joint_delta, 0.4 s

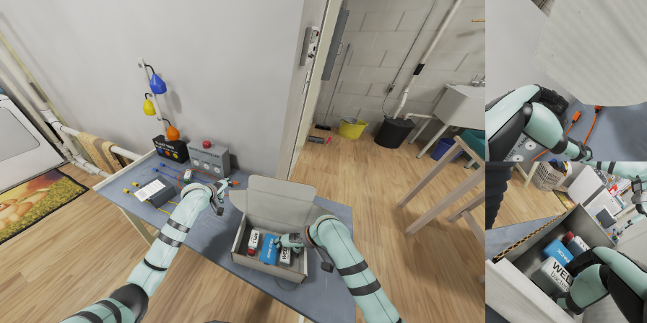R joints 15 18 -17 105 81 -102 -17, 389 -111 30, 0 0 -100, 20 98 0, 27, tips 13 20 104, 17 59 106, 4 60 105. L joints 24 13 -12 99 35 -67 21, 566 133 112, 32 -11 -94, -88 32 -34, 68, tips 12 1 105, 18 -79 106, 4 -80 105. Torso joints 285. Base. Camera 124 10 645, 78 9 -62, 11 -99 -1

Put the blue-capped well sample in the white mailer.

R496497500494492509488503t500499500i500501500m500502500 L500500500500500501500499t500500500i500500500m500500500 B500500500
